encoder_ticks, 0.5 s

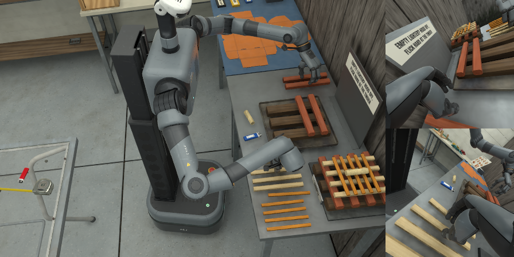R joints 21 58 -26 108 96 -81 -67, 471 -218 865, 0 0 -100, -21 98 0, 22, tips 17 27 124, 25 66 124, 6 66 125, -13 40 67. L joints 29 57 -25 100 78 -61 -13, 613 243 928, -2 -11 -99, -73 68 -6, 36, tips 17 -21 124, 26 -73 125, 6 -73 125, -13 -40 67. Torso joints 665. Base. Camera 350 -1026 2100, -15 61 -77, 99 14 -9
2292,2713,1749,3281,3141,1124,1282,22,17,27,124,25,66,124,6,66,125,-13,40,67,2377,2697,1763,3182,2935,1350,1896,36,17,-21,124,26,-73,125,6,-73,125,-13,-40,67,665,0,0,2048

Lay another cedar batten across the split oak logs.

2292,2713,1748,3281,3141,1124,1282,22,17,27,124,25,66,125,6,66,125,-13,40,66,2502,2663,1766,2844,3133,1136,1298,36,17,-20,124,26,-73,125,6,-73,125,-13,-41,66,665,0,0,2048
